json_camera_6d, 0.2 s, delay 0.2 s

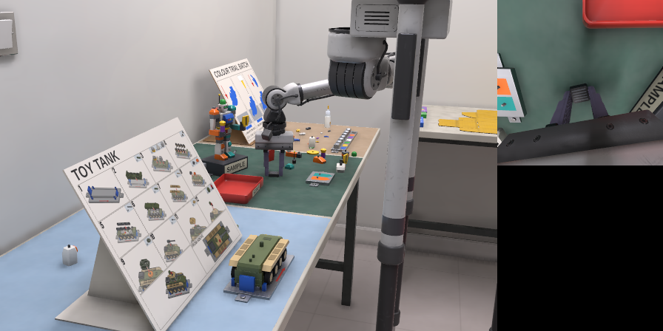R 76 18 1736, 0 96 28, -100 -2 6, 31. Base. Camera 520, 1 -96 -28
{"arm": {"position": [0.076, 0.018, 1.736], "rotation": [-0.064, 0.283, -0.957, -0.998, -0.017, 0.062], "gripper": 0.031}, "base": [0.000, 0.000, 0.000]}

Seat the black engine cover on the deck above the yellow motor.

{"arm": {"position": [0.065, -0.047, 1.708], "rotation": [-0.064, 0.283, -0.957, -0.998, -0.018, 0.062], "gripper": 0.021}, "base": [0.000, 0.000, 0.000]}
